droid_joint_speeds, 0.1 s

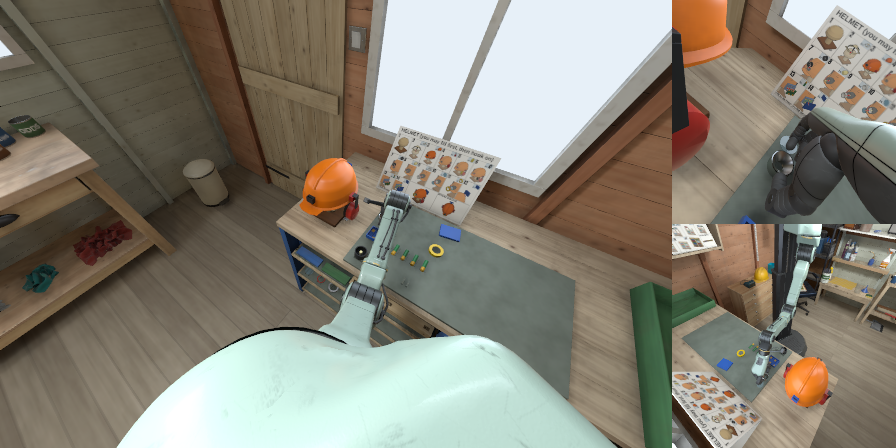R joints 59 32 74 3 -69 5, 481 -588 27, 9 5 -99, 48 -88 0, 26, tips 23 25 129, 22 88 130, 8 53 90, -14 49 80. Torso joints 586. Base. Head -36 52. Camera 91 -44 780, 50 -36 -78, -59 -81 0

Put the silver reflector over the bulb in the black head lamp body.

[0.00, 0.00, 0.00, 0.00, 0.00, 0.00, 0.79, 0.008, 0.022, 0.007, 0.000, -0.022, -0.001, 0.000, 0.000, 0.000, 0.000, 0.000, 0.000, 0.000, 0.000, 0.000, 0.00, 0.00, 0.00]
